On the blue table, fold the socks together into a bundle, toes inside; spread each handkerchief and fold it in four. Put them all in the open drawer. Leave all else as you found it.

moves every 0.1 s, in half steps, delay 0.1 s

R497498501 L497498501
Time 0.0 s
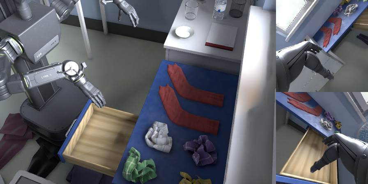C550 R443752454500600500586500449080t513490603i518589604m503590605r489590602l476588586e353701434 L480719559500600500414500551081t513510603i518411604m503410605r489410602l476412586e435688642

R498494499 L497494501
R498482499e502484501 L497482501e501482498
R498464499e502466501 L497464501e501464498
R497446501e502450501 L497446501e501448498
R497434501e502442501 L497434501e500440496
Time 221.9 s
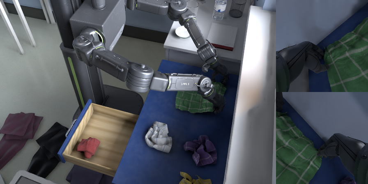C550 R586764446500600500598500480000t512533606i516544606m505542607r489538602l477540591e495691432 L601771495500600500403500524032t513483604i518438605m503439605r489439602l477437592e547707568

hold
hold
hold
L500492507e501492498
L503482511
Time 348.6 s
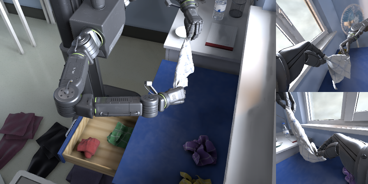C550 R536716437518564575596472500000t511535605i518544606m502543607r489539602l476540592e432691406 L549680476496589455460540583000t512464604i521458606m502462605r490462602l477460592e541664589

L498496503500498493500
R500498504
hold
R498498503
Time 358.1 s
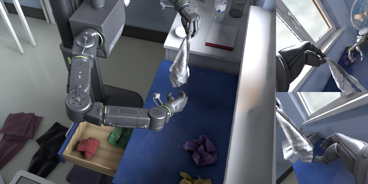C550 R534727440499542591600497503031t513518604i517562605m503562605r489562602l476564592e438700406 L549679477511589457448543574000t513463604i521458606m502462605r490462602l477460592e538657589

R504484521499512502500 L497496512500468496500
R502484523497512501500 L497496512502470497500
R501486522497512501500 L498496511502470497500
R502486523497514501500 L498498511501470498500
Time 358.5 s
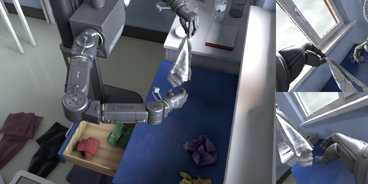C550 R535724443505542590600498496032t513517604i517562605m503562605r489562602l476563592e436699406 L550679479521589460437543564000t513463604i521458606m502462605r490462602l477460592e536653587

R502486523499514502500 L498498511501470498500e484474476
R504486521497512501500 L500498512502468497500e482474475
R502486520497512501500 L500498512502468497500e479472473
R502486520497512501500 L498498511502468497500e473466472
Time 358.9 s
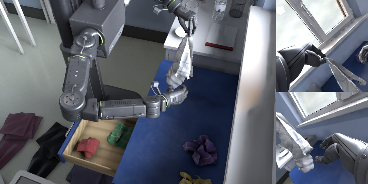C550 R536722446511544589599499488032t513517604i517562605m503562605r489562602l476563592e434698406 L550679480528589465427543553000t513463604i521458606m502462605r490462602l477460592e534649584

R502486523499512502500 L498498511502470497500e464458471
R502486523499512502500 L498496511500470496500e455450470
R502486523499512502500 L500496512500470496500e451450470
R502484523497514501500 L500496512502468497500e447452465
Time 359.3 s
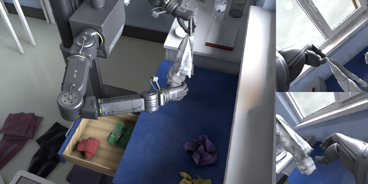C550 R537721449517545588598499481032t513517604i517562605m503562605r489562602l476563592e433697406 L550679482535589471420544540000t513463604i521458606m502462605r490462602l477460592e528643579

R502486523497514501500 L500498512502468497500e446454462
R504484521497514501500 L501498510502468497500e442458460
R502486520497512501500 L501498510502470497500e441460459
R501486522497512501500 L499498509501470498500e442466460
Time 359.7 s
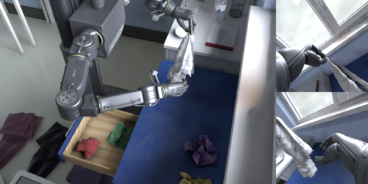C550 R538718452523546586597500474032t513517604i517562605m503562605r489562602l476563592e432696406 L551679484541589479415546526000t513463604i521458606m502463605r490462602l477460592e519635574

R500488519499510502500 L499496509501474498500e449474464
R501488514500508500500 L499496509501480498500e461482471
R501492510 Le476490483
hold
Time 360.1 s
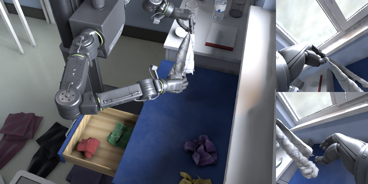C550 R538717455528547584595500468032t513517604i517562605m503562605r489562602l476563592e432695406 L551678485545588486413547513000t513463604i521457606m502463605r490462602l477460592e511630568

hold
hold
hold
hold
R509500505499496502500t500502500i500499500m500499500r500498500l500498500
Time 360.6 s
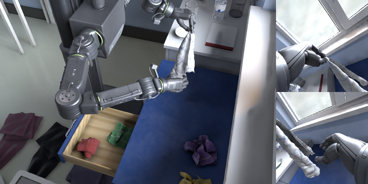C550 R539716455529546584595500467032t513517604i517562605m503562605r489562602l476563592e432695406 L551678485545588487412547511000t513463604i521457606m502463605r490462602l477460592e509630567

R520504510499490502500t500508499i500496500m500498500
R533508515497484501500t500503500i500499500m500499500
R541512521498478499500t500509498i500495499m500497499
R543516529498478499500t500497500i500501500m500499500
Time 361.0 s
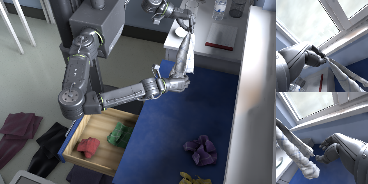C550 R541717456525547585596501472025t513522604i517559605m503560605r489560602l476562592e436695405 L551678485546588487412547511000t513463604i521457606m502463605r490462602l477460592e509630567

R540518534500480500500i500501500
R533522542
R524522545500494500500
R516524550
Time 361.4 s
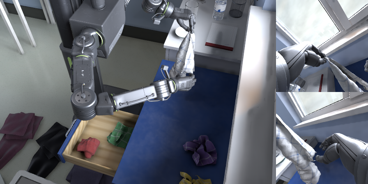C550 R548720461515547587599501483027t513520604i517560605m503560605r489560602l476562592e446697406 L551678485545588487412547511000t513463604i521457606m502463605r490462602l477460592e509630567

R510524548
R504520543
R501514533
R499508521
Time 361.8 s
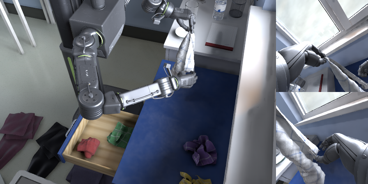C550 R550724468514547587599500484028t513519604i517560605m503560605r489560602l476562592e451698407 L551678485545588487412547511000t513463604i521457606m502463605r490462602l477460592e509630567

hold
hold
R498498503
hold
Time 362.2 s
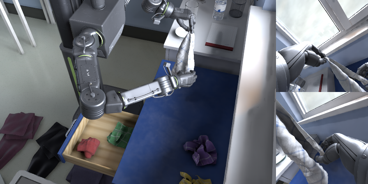C550 R550726470514547587599500484028t513519604i517560605m503560605r489560602l476562592e452697407 L551678485545588487412547511000t513463604i521457606m502463605r490462602l477460592e509630567

hold
hold
hold
hold
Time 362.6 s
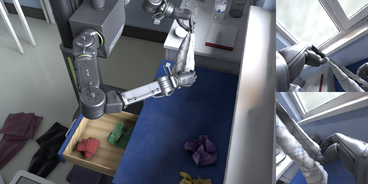C550 R550725470514547587599500484028t513519604i517560605m503560605r489560602l476562592e452697407 L551678485545588487412547511000t513463604i521457606m502463605r490462602l477460592e509630567

hold
hold
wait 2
Rt500503500i500497500m500496500r500496500l501497500
R497498501t500504500i500496500m500495500r500495500l501496500
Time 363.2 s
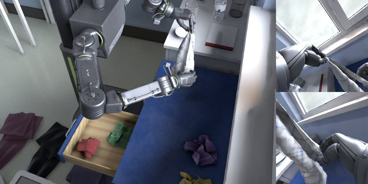C550 R550725470514547587599500484028t513519604i517560605m503559605r489560602l476562592e452697407 L551678485545588487412547511000t513463604i521457606m502463605r490462602l477460592e509630567

Ri500496500m500495500r500495500l500495500
Rt500503500i500496500m500495500r500495500l500495500
Rt500503500i500496500m500495500r500495500l500495500
Ri500496500m500495500r500495500l500494500
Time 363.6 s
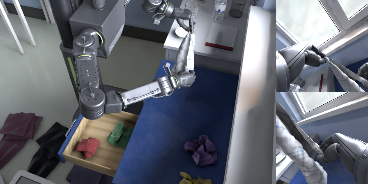C550 R550725470514547587599500484018t513523604i517555605m503553605r489554602l477556592e452697407 L551678485545588487412547511000t513463604i521457606m502463605r490462602l477460592e509630567

Rt500503500i500496500m500495500r500495500l500494500
Rt500503500i500496500m500495500r500495500l500494500
Rt500503500i500495500m500495500r500494500l500494500
Rt500504500i500495500m500495500r500494500l500494500
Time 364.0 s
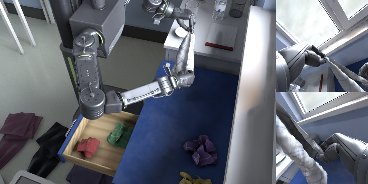C550 R550725470514547587599500484009t513526604i517550605m503547605r489548602l477549592e452697407 L551678485545588487412547511000t513463604i521457606m502463605r490462602l477460592e509630567

Ri500495500m500495500r500494500l500494499
Rt500504500i500495500m500494500r500494500l501494499
Rt500504501i500495500m500494500r500495500
Rt500504500i500495499
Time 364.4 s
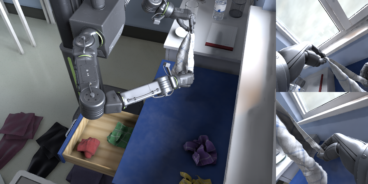C550 R550725470514547587599500484000t513530604i517545606m503541606r489541603l477541592e452697407 L551678485545588487412547511000t513463604i521457606m502463605r490462602l477460592e509630567

Rt500505500i500494498l500499500
Rt499507499
hold
Rt500508497i499497499m501497498
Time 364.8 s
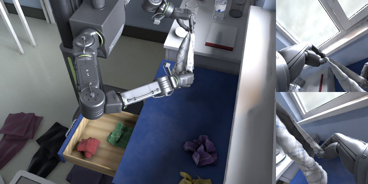C550 R550725470514547587599500484000t513532606i518542605m503539606r489538603l477540591e452697407 L551678485545588487412547511000t513463604i521457606m502463605r490462602l477460592e509630567

Rt501516494i499492497m501495497
Rt502523490i498488495m501493496
Rt502524490i499487495m501492496
hold
Rm502493496
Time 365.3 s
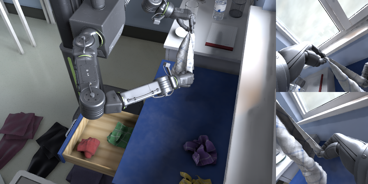C550 R550725470514547587599500484000t512533605i514542605m502539606r489538603l477540591e452697407 L551678485545588487412547511000t513463604i521457606m502463605r490462602l477460592e509630567

hold
L498500503
R492496498494500499500 L499502509
R484494488488500497500 L501506514502502501500
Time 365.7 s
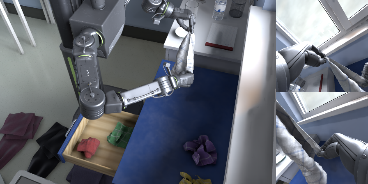C550 R550725470514548587599500484000t513533605i515542605m504540607r489538603l477540591e452697407 L551678485545588487412547511000t513463604i521457606m502463605r490462602l477460592e509630567

R473490479479500496500 L502512523504506505500
R467488470472500497500 L501516529506510506500
R462486467465500495500 L501522533507512507500
R462484467463502496500 L500526535509512505500
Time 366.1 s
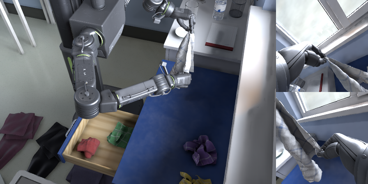C550 R546724466515557581599497484000t513533605i515542605m505540607r489538603l477540591e448695406 L551681488543589488412545516000t513463604i521457606m502463605r490462602l477460592e510630570

R462482470463502496500e457474497 L496528533510512506500
R463480472463502496500 L496530530510514506500
R466478475463500496500 L494534529509514505500
R468476476463500496500 L493538531509514505500
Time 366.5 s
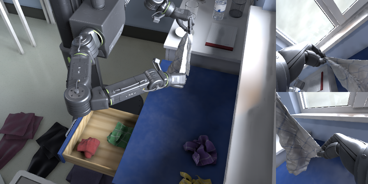C550 R540722460518572567598491484000t513533605i515542605m505540607r489538603l477540591e441691406 L551685493539591489412541524000t513463604i521457606m502462605r490462602l477460592e513631576

R470476477463500496500 L489540529509514505500
R470474479463500496500 L488542528509516505500e511508523
R471472482462500498500 L487544525509516505500
R472470488461502495500 L485548521509516505500
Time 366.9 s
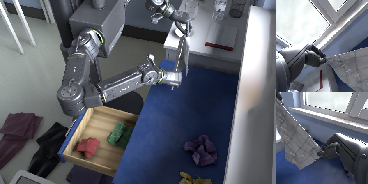C550 R535719455520584550598485486000t513533605i515542605m505540607r489538603l477540591e435689406 L550692498536593491413537534000t513463604i521458606m502462605r490462602l477460592e516632580

R472468492461502495500 L486548519510516506500
R474468493464502494500 L484552518510516506500
R474466496464502494500 L485554517513516506500
R475468499464504494500 L484554514513516506500e515512495
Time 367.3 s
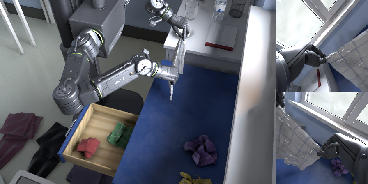C550 R531714453523592531597480489000t513534605i515542605m505540607r489538603l477540591e432688406 L547701500532594493416532544000t513463604i521458606m502462605r490462602l477460592e518634583

R478470501466504493500 L487548510513514506500
R485476502474502493500 L488538509510510504500
R489484503 L491524506505506503500
hold
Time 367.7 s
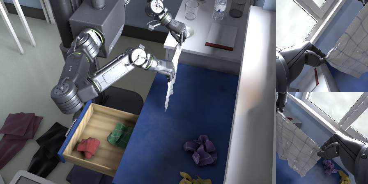C550 R528710452527595514596474491000t513534605i515542605m505540607r489538603l477540591e431687406 L545708502530595497419527552000t513463604i521458606m502462606r490462602l477460592e521636582

R496494502497500501500
hold
hold
hold
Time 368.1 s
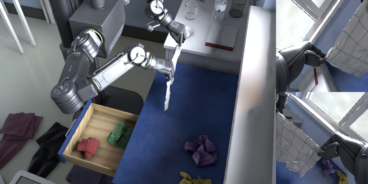C550 R527709452527596512596474492000t513534605i515542605m505540607r489538603l477540591e431686406 L545710502529596497419526552000t513463604i521457606m502462606r490462602l477460592e521636582

hold
hold
hold
hold
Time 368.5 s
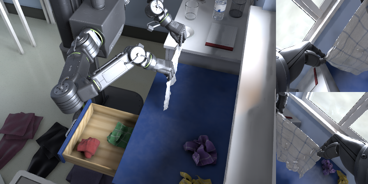C550 R527709452527596512596474491000t513534605i515542605m505540607r489538603l477540591e432686406 L545710502529596497419526552000t513463604i521457606m502462606r490462602l477460592e521636582

hold
hold
hold
hold
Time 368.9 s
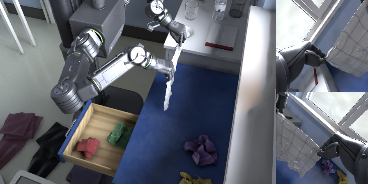C550 R527709452527596512596474491000t513534605i515542605m505540607r489538603l477540591e432686406 L545709502529596497419526552000t513463604i521457606m502462606r490462602l477460592e521636582

hold
hold
hold
hold
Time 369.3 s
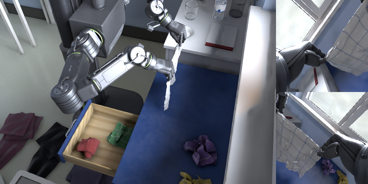C550 R527709452527596512596474491000t513534605i515542605m505540607r489538603l477540591e432686406 L545709502529596497419526552000t513463604i521457606m502462606r490462602l477460592e521636582

hold
hold
hold
hold
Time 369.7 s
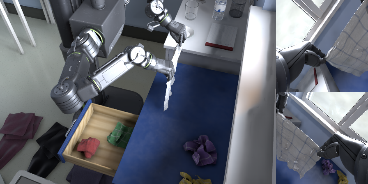C550 R527709452527596512596474491000t513534605i515542605m505540607r489538603l477540591e432686406 L545709502529596497419526552000t513463604i521457606m502462606r490462602l477460592e521636582

R490510508 L487510506501500498500
R482522510 L480522509
R485542509 L481542507502502501500
R495558504496502502500 L493556503
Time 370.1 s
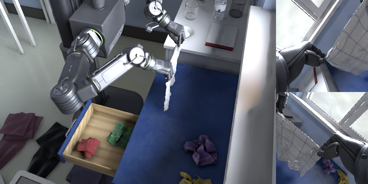C550 R526711453527596512596474492000t513534605i515542605m505540607r489538603l477540591e431687406 L543712503529596498419526552000t513463604i521458606m502462606r490462602l477460592e521636581

R517564499497502505500 L517562496501502506500e532532475
R537564493495502509500 L539562491501502510500e537538478
R551560487495502509500 L551560487500502512500e539542482
R554560484495500509500 L554560484499502509500e541546483
